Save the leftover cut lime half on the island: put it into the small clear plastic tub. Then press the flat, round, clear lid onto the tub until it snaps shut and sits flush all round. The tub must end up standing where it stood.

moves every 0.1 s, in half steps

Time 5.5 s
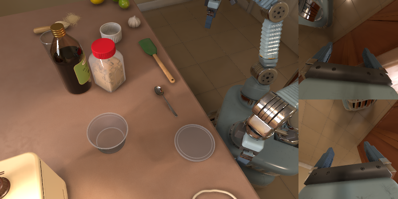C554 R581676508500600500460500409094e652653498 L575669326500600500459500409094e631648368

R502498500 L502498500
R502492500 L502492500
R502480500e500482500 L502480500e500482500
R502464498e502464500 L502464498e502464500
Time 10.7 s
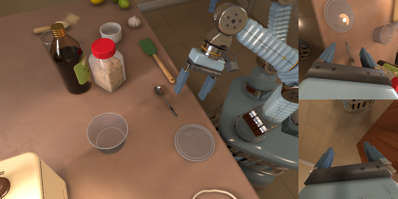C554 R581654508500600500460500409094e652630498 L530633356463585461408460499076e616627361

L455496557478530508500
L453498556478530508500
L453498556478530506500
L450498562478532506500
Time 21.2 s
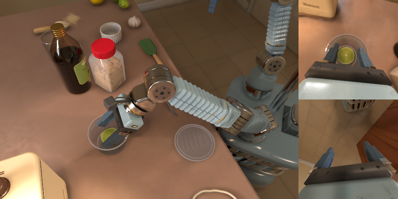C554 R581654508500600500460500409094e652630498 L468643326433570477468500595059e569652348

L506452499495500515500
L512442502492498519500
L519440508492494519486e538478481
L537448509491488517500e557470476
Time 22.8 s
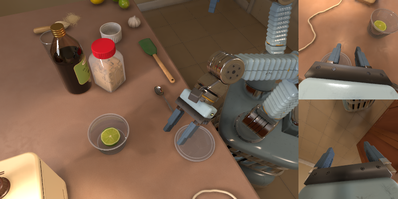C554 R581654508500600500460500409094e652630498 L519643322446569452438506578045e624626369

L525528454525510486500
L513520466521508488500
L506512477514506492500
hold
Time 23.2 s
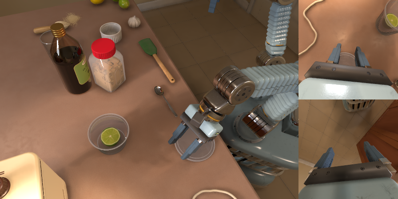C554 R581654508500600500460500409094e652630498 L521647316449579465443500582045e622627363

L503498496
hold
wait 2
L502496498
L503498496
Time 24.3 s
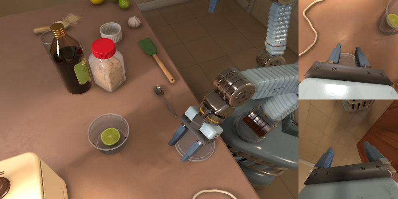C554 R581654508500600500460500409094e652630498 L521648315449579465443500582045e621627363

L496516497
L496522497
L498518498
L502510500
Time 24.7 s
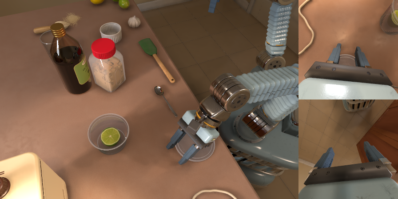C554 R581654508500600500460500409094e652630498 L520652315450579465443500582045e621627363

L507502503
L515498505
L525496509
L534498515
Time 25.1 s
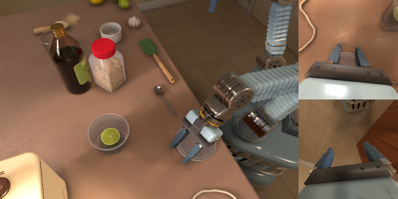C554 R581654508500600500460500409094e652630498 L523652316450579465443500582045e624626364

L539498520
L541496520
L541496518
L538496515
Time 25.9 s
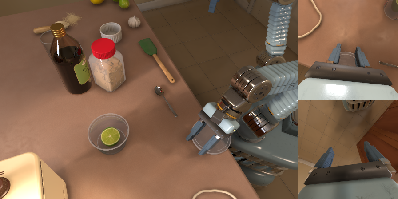C554 R581654508500600500460500409094e652630498 L535652321450579465443500582045e636627370

hold
hold
L504490501502500502500
L509480504504498503478
L526472515509498508500e527506495
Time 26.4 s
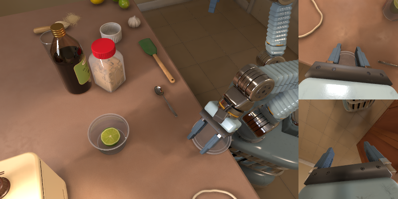C554 R581654508500600500460500409094e652630498 L536650322449579466442498581038e636627370

L546470527514498513500e555512498
L569470542521496520500e587522502
L586474553526494525500e609532506
L595478557529494528500
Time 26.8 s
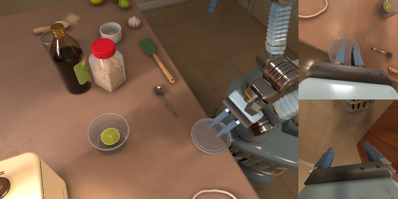C554 R581654508500600500460500409094e652630498 L550645331438574476442476578023e653631370

L593482554529494528500
L577488543528494526500
L561494530530494526500
L537504509530494526500
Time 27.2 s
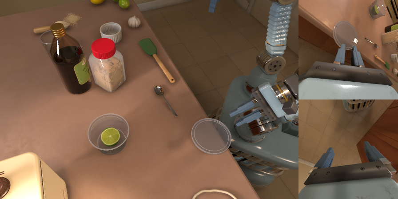C554 R581654508500600500460500409094e652630498 L565643339424564487446450567023e673641374

L518512491530494526500
L505518483530494526500e536532491
L502520480529494528500
L502520478527494528500
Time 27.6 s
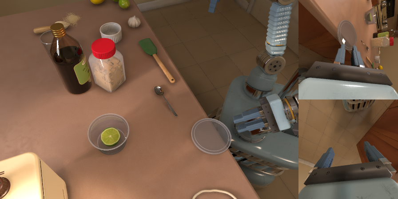C554 R581654508500600500460500409094e652631498 L566648336413550496456427552023e682649371

L502518478527494528500
L504518480527492528500
L503516482527492528500
L505512487527494528500
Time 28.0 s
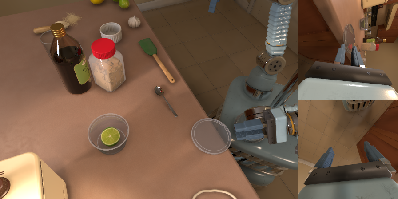C554 R581654508500600500460500409094e652630498 L567652332405532500470411533023e689657366

L503508493530494526500
L504504499530494526500e527540489
L506504501527494528500
L506504501525494527500
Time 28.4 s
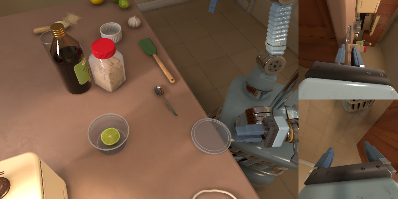C554 R581654508500600500460500409094e652630498 L567653332401512500488402513023e695667363

L506502499526494523500
L504500499519496518500
L504500499512496512500
hold
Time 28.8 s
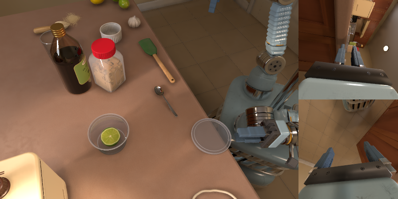C554 R581654508500600500460500409094e652630498 L568654332400500498500400500023e699675359

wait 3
L500498500
hold
L500498502
hold
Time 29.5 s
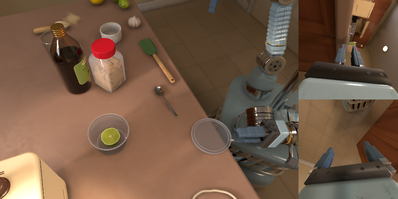C554 R581654508500600500460500409094e652630498 L568654332400501498499400500023e699675360

L500498500
hold
L500498500502500500497
L496498499
L492498499500500500497
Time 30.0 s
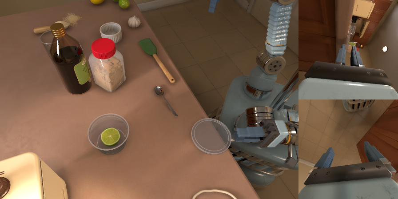C554 R581654508500600500460500409094e652630498 L567654332400501498500400499017e699675359

L486498499
L482498501
L478498500
L480498498500500502500
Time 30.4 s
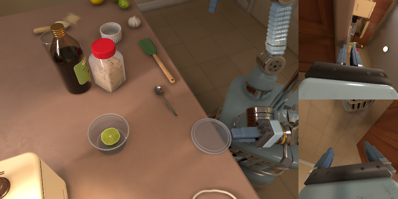C554 R581654508500600500460500409094e652630498 L563654332400500498500400500017e697672356

L484498499
L490498500
hold
hold
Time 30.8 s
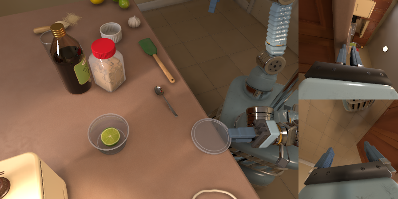C554 R581654508500600500460500409094e652630498 L561654332400500498500400500017e695671353

L500496500500500500497
hold
L502498498500500500497
L502498498
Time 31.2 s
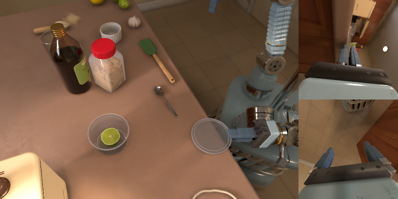C554 R581654508500600500460500409094e652630498 L561654332400500498500400500011e695671353

L502498500500500500497
hold
L500498500500500500497
hold
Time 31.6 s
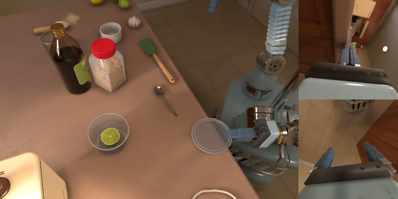C554 R581654508500600500460500409094e652630498 L561654332400500498500400500006e695671353

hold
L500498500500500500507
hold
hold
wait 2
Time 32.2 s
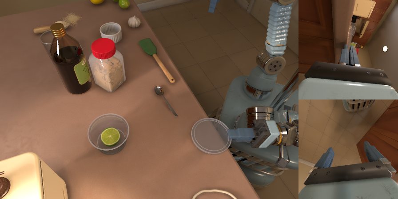C554 R581654508500600500460500409094e652630498 L561654332400500498500400500006e695671353

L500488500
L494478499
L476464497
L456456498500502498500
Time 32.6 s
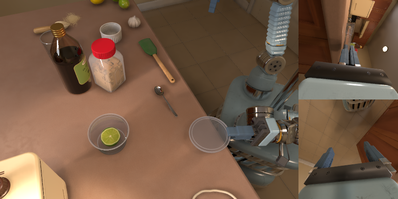C554 R581654508500600500460500409094e652630498 L558649331400500498500400500007e693668353

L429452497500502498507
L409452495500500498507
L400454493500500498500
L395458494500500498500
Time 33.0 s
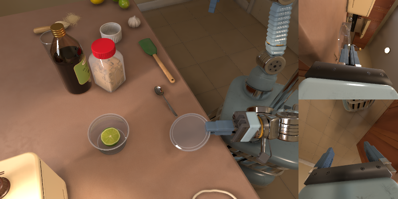C554 R581654508500600500460500409094e652630498 L539640330400503499497400500008e677653346

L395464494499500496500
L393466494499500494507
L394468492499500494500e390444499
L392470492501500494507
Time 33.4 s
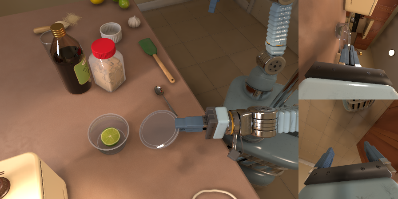C554 R581654508500600500460500409094e652630498 L516633329400508500492400500007e655640343

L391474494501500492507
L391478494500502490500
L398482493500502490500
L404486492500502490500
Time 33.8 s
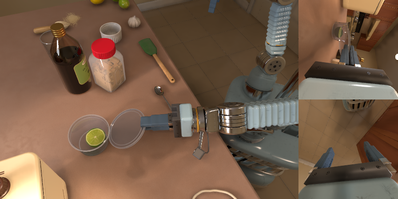C554 R581654508500600500460500409094e652631498 L493630328401516502484401500006e631633345

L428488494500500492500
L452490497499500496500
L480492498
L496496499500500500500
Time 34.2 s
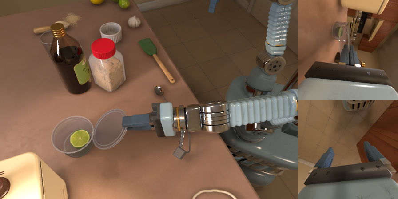C554 R581654508500600500460500409094e652631498 L484629327402519502481402500006e617632347

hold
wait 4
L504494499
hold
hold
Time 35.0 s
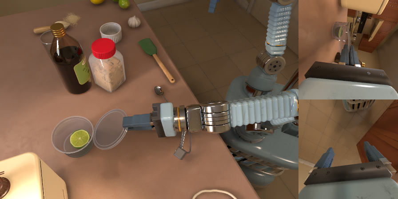C554 R581654508500600500460500409094e652631498 L484629327402520502480402500006e618632347

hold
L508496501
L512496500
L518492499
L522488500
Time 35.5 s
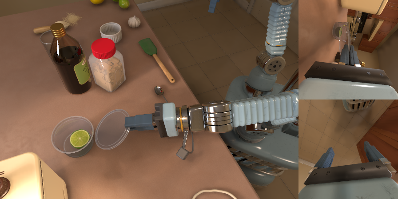C554 R581654508500600500460500409094e652631498 L486629327402520502480402500006e619632347

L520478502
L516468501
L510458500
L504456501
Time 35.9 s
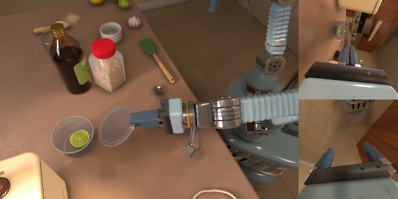C554 R581654508500600500460500409094e652631498 L489623327402520502480402500006e621631347

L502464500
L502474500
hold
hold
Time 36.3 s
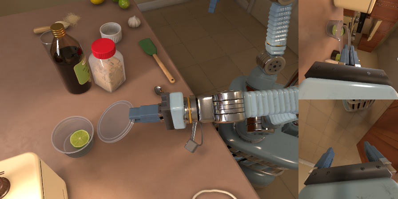C554 R581654508500600500460500409094e652631498 L489618327402520502480402500006e619631348

hold
hold
L492496500500498500500
L480496500
L459496500500496500500
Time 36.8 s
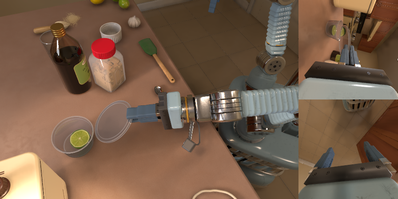C554 R581654508500600500460500409094e652631498 L487618327402520501480402500006e617631348

L445496498500494502500
L433496497500492502500
L427496496500492502500
L425496498500492500500
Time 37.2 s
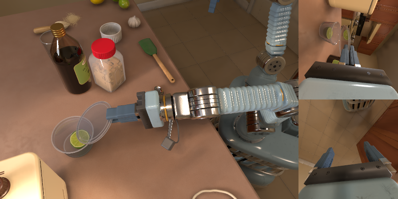C554 R581654508500600500460500409094e652631498 L473618326402520497480402499006e603633350

L425496498500492500500
L431496499500492502500
L439496499500492502500
L455496500
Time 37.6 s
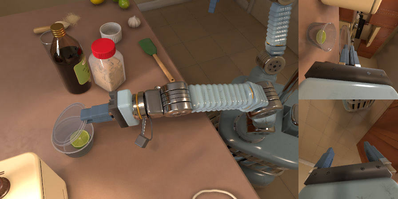C554 R581654508500600500460500409094e652631498 L458618326402520491480402498006e585639353

L472496499500496502500
L488500500
L498506502
L502512500
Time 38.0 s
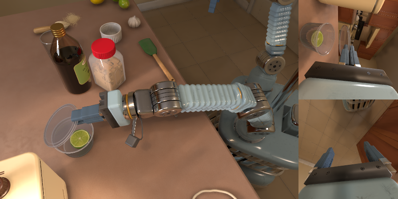C554 R581654508500600500460500409094e652631498 L453619326403520489481402498006e580641354

L504520501
L506526501
L508526501
L510524502
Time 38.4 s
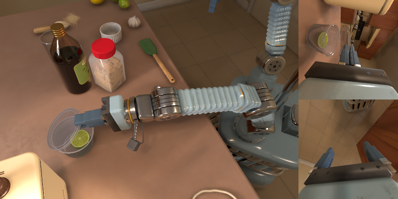C554 R581654508500600500460500409094e652631498 L454625326402519489481402498006e584639353

L512524502
L514520503
L514520503
L512518500
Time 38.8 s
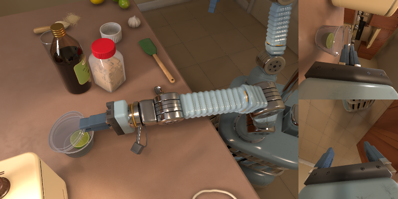C554 R581654508500600500460500409094e652631498 L456630326402519489481402498006e589637353

L510518500
L508512501
L506506501
L510500502
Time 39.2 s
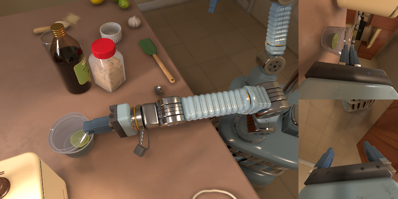C554 R581654508500600500460500409094e652631498 L457634326402519489481402498006e591636352

L518498501
L530496504
L538496505
L544496506
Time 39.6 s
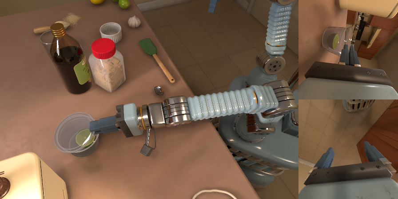C554 R581654508500600500460500409094e652631498 L462634327402519489481402498006e597634351

L548496507
L549496507
L548496505
L548496507
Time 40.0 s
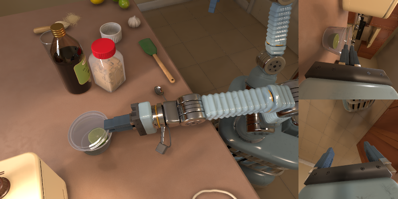C554 R581654508500600500460500409094e652631498 L472634328402519489481402498006e607632350

L548496507
L546496507
L542496504
L532496504
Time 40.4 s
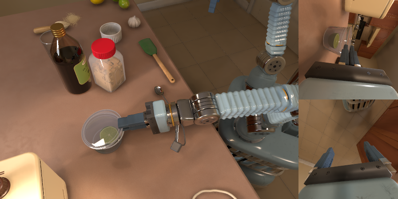C554 R581654508500600500460500409094e652631498 L480634329402519489481402498006e617631349

L522496502
hold
L506498501
hold
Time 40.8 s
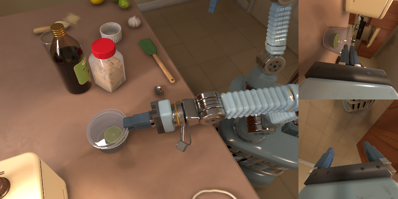C554 R581654508500600500460500409094e652631498 L484634329402519489481402498006e619630350

hold
L500496502
hold
L499494504
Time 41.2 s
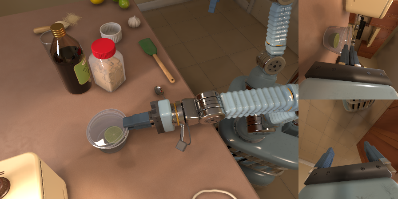C554 R581654508500600500460500409094e652631498 L484634330402519490481402498006e619630350

L500494502500500498510
L500496502500500498507
hold
L502496500
hold
L506496501
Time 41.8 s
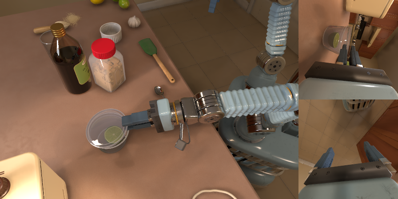C554 R581654508500600500460500409094e652631498 L483634330403520490480402498013e619630350

L510496500
L516496501
L518498503
L518502503
